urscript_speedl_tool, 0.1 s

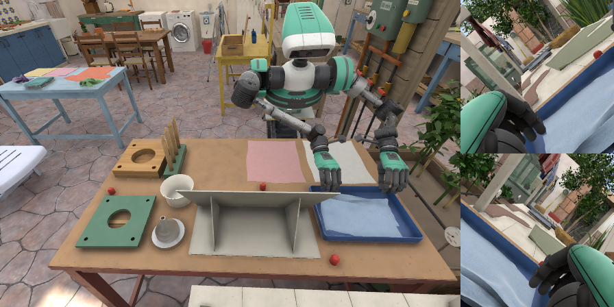R 354 625 544, 2 87 -48, 7 -48 -87, 24, tips 15 27 124, 21 67 125, 4 66 125, -12 67 121, -27 69 109. L 544 625 536, -10 87 -47, 20 48 85, 25, tips 15 -27 124, 21 -66 126, 4 -66 125, -12 -67 122, -27 -69 109. Base. Camera 696, -2 63 77, 100 3 0

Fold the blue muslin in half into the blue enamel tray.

speedl(in_tool([0.008, -0.001, -0.107, 0.32, 0.02, 0.01]), a=5) # right
rq_move(190) # right
set_thumb([0.000, 0.000, 0.000]) # right
set_index([0.000, 0.000, 0.000]) # right
set_middle([0.000, 0.000, 0.000]) # right
set_ring([0.000, 0.000, 0.000]) # right
set_little([0.000, 0.000, 0.000]) # right
speedl(in_tool([0.007, 0.008, -0.105, -0.28, -0.01, 0.01]), a=5) # left
rq_move(189) # left
set_thumb([0.000, 0.000, 0.000]) # left
set_index([0.000, 0.000, 0.000]) # left
set_middle([0.000, 0.000, 0.000]) # left
set_ring([0.000, 0.000, 0.000]) # left
set_little([0.000, 0.000, 0.000]) # left
set_base([0.000, 0.000, 0.00])
